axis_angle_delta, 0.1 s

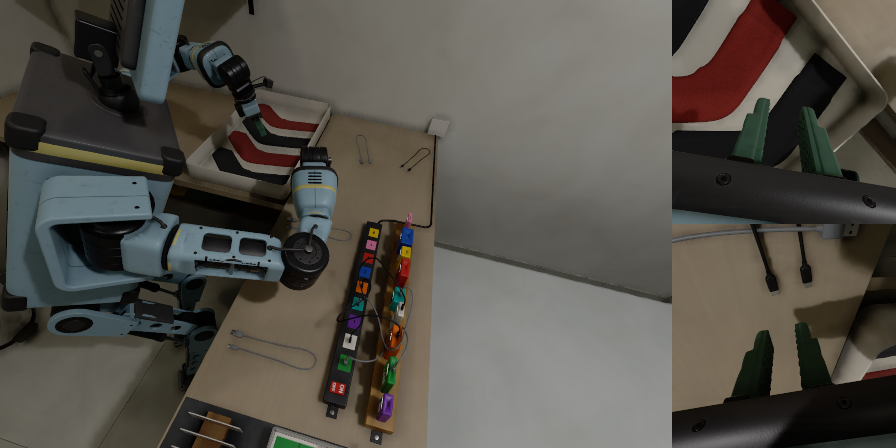R 543 -43 70, 15 30 -94, -89 46 1, 21. L 465 229 171, 31 -2 -95, -10 -100 -1, 26. Base. Camera 221 -727 767, 36 58 -73, 89 -44 9

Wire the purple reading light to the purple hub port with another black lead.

right position: -0.1 -0.2 -0.2; rotation: -0.03 -0.73 0.68 0.3
left position: 0.0 0.0 0.0
base: 0.0 0.0 0.0
